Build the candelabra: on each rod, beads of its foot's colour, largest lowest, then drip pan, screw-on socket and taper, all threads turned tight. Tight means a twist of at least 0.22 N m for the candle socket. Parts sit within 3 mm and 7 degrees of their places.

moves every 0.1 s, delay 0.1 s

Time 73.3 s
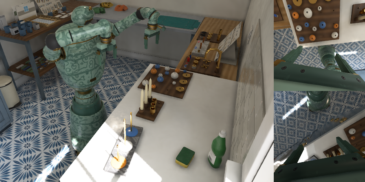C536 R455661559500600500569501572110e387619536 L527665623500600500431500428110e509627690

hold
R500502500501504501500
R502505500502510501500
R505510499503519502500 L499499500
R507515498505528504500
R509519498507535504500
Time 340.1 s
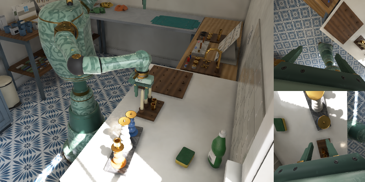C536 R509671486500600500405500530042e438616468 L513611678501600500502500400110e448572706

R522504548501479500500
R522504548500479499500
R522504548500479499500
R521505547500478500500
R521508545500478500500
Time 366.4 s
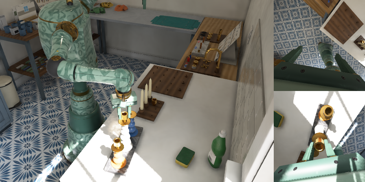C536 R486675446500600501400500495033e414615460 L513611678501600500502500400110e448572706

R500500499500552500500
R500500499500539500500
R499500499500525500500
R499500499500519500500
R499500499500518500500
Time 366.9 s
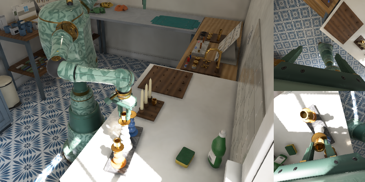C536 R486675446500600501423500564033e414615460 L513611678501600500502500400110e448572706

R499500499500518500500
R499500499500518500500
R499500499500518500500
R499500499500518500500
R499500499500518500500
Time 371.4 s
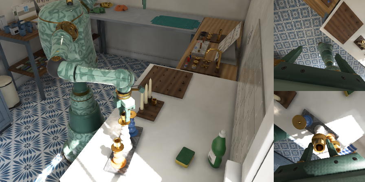C536 R486675446500600501571501429043e415615460 L513611678501600500502500400110e448572706

R500499500500447500500
R500500500500447500500
R499500500500447500500
R499500500500448500500
R499500500500455500500
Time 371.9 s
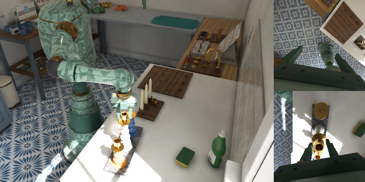C536 R486675446500600500598500522043e414615460 L513611678501600500502500400110e448572706

R500499500500464500483
R500499500500478500500
R500500500500491501500
hold
R499500500500500500500
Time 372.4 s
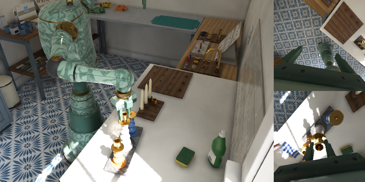C536 R486675446500600501578500563033e415615460 L513611678501600500502500400110e448572706

R499500500500500500492
hold
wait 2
R500500500500515500500
R500500500500531500500
R499500500500543500500
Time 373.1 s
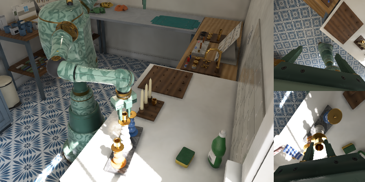C536 R486675446500600501590500544033e414615460 L513611678501600500502500400110e448572706

R499500500500550500500
R500500500500553500500
R500500501500554500500
R500500500500554500500
R500500500500552500500
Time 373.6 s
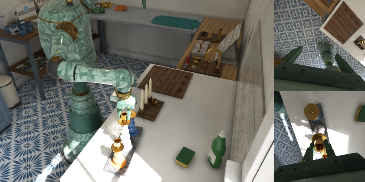C536 R486675446500600501586500449033e414615460 L513611678501600500502500400110e448572706

R500500500500539500500
R500500500500525500500
R500500500500519500500
R500500500500518500500
R500500500500518500500
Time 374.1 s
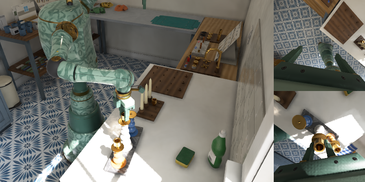C536 R486675446500600501548501412033e414615460 L513611678501600500502500400110e448572706

R500500500500520500500
R500500500500533500500
R500500500500544500500
R500500500500537500500
R500500500500525500500
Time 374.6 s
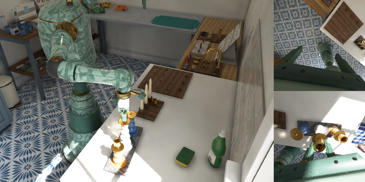C536 R485675446500600501490501401033e414616460 L513611678501600500502500400110e448572706

R500500500500519500500
R500500500500518500500
R500500500500518500500
R500500500500520500500
R500500500500532500500
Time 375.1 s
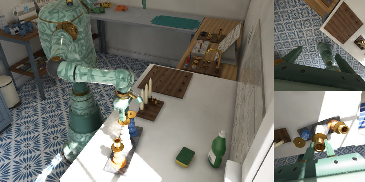C536 R486675446500600501454501411033e414616460 L513611678501600500502500400110e448572706

R500500500500546500500
R500500500499553500500
R500500500499554500500
R500500500499554500500
R500500500499551500500
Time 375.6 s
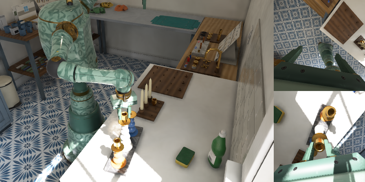C536 R486675446500600501401500486033e414616460 L513611678501600500502500400110e448572706

R500500499500538500500
R500500499500525500500
R500500500500519500500
R500500500500518500500
R500500500500518500500
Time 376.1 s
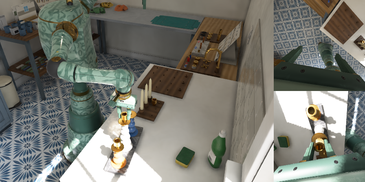C536 R486675446500600501407500538033e414616460 L513611678501600500502500400110e448572706

R500500500500520500500
R500500500500533500500
R500500500500547500500
R500500500500553500500
R500500500500551500500
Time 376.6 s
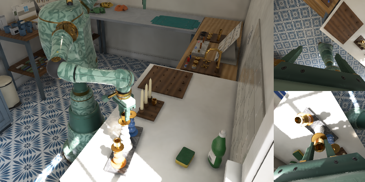C536 R486675446500600501454499589033e414616460 L513611678501600500502500400110e448572706

R499500500500539500500
R499500500500525500500
R499500500500519500500
R500500500500518500500
R500500500500518500500
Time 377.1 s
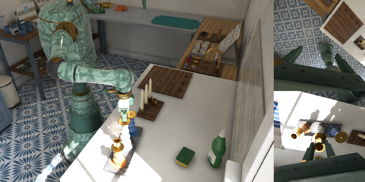C536 R486676446500600501505499600033e414616460 L513611678501600500502500400110e448572706

R500500500500517500500
R499500500500515500500
R499500500500513500500
R499500500500511500500
R500500500500511500500
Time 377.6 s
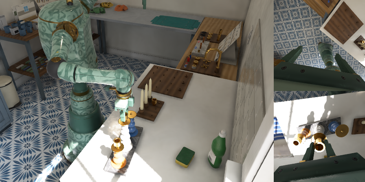C536 R486676446500600501532499595033e414616460 L513611678501600500502500400110e448572706

R500500500500512500500
R500500500500511500500
R499500500500506500500
R499500500500502500500
hold
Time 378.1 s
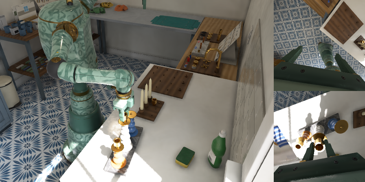C536 R486676446500600501546499589033e414617460 L513611678501600500502500400110e448572706

hold
R500500500500496500510
R500500500500490500500
R500499500500481500500
R499499500500470500500
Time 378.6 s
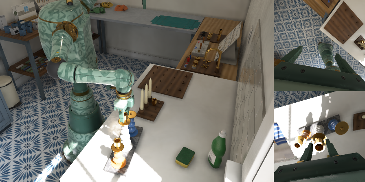C536 R486676446500600501531499595043e414617460 L513611678501600500502500400110e448572706

R499499500500459500500
R500499500500452500500
R500500500500449500500
R500500501500449500500
R499500500500448500500
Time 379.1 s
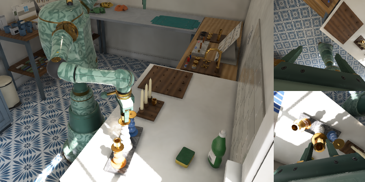C536 R486676446500600501446499584043e414616460 L513611678501600500502500400110e448572706

R499499500500448500500
R500499500500448500500
R500500500500448500500
R500500500500449500500
R500499500500448500500
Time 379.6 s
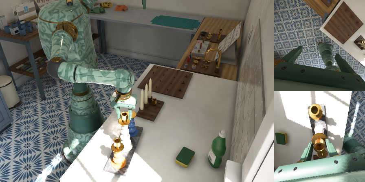C536 R486676446500600501400500502043e415616460 L513611678501600500502500400110e448572706

R499499500500448500500
R499500500500448500500
R500500500500448500500
R500500500500450500500
R500500500500456500500
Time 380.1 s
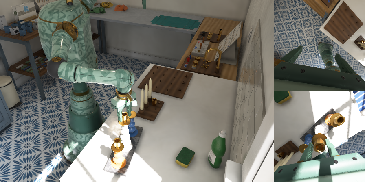C536 R486676446499600501443500418043e415616460 L513611678501600500502500400110e448572706

R500499500500465499483
R499499500500479499500
R499499500500492500500
R499499500500498500500
R499499500500500500492
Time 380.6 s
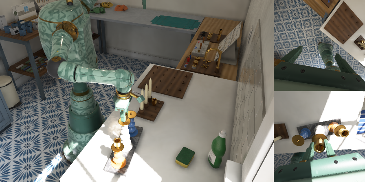C536 R486676446500600501475501403033e415616460 L513611678501600500502500400110e448572706

R499499500500500500500
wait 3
R499499500500515500500
R499499500500531500500
R499499500500542500500
R499499500500549500500
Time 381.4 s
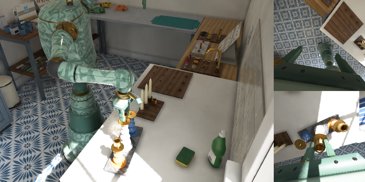C536 R486676446500600501439501421033e415616460 L513611678501600500502500400110e448572706

R499499501500552500500
R499499501500553500500
R499499501500553500500
R499499501500554500500
R500499501500553500500
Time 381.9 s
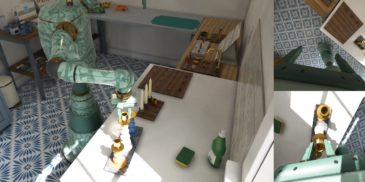C536 R486676446500600501400500509033e414616460 L513611678501600500502500400110e448572706

R500499501500553500500
R500499501500554500500
R500499501500551500500
R500499501500538500500
R500499500500481500500
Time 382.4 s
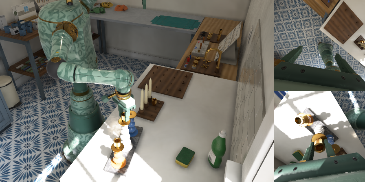C536 R485676446500600501446499584033e414617460 L513611678501600500502500400110e448572706

hold
hold
hold
hold
R500499501500505500500
R500499501500511500500
